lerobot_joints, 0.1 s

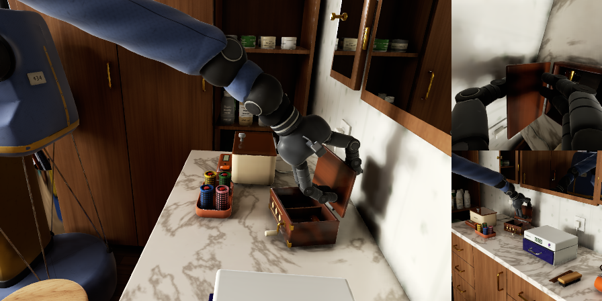R joints -58 139 30 75 -16 11 -55, 1100 -479 962, 69 15 -71, -69 -16 -71, 54, tips 0 -39 177, 15 38 178, -15 37 178. Torso joints 554. Camera 891 -1084 1263, -6 93 -37, 100 7 2
{"j1.pos": -58.1, "j2.pos": 139.5, "j3.pos": 30.3, "j4.pos": 74.8, "j5.pos": -15.8, "j6.pos": 11.3, "j7.pos": -55.1, "grip.pos": 35, "thumb_x.pos": 0.0, "thumb_y.pos": -38.7, "thumb_z.pos": 176.8, "index_x.pos": 15.2, "index_y.pos": 37.8, "index_z.pos": 178.4, "middle_x.pos": -15.2, "middle_y.pos": 36.9, "middle_z.pos": 178.3, "t1.pos": 553.6}

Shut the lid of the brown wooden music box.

{"j1.pos": -56.6, "j2.pos": 138.6, "j3.pos": 29.7, "j4.pos": 76.9, "j5.pos": -16.4, "j6.pos": 10.3, "j7.pos": -54.9, "grip.pos": 33, "thumb_x.pos": 0.0, "thumb_y.pos": -44.9, "thumb_z.pos": 176.7, "index_x.pos": 15.2, "index_y.pos": 24.8, "index_z.pos": 178.4, "middle_x.pos": -15.2, "middle_y.pos": 24.8, "middle_z.pos": 178.2, "t1.pos": 553.5}
